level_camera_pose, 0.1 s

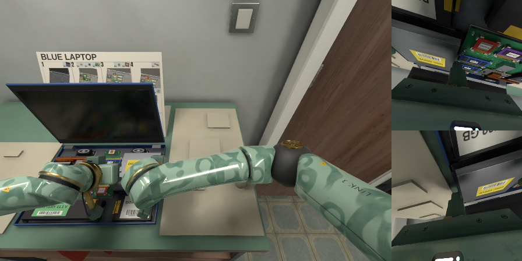R -103 472 275, -6 79 61, -100 -7 -1, 0. L -249 470 273, 3 79 62, -100 5 -2, 0. Base. Head -1 47. Camera 509, 0 73 68, 100 0 0
R474618319494579561400493499000 L438618318503579562400505498000 B500500500 E500500

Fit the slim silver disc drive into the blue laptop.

R474619318492579561400492498000 L439618318504579562400505499000 E499500
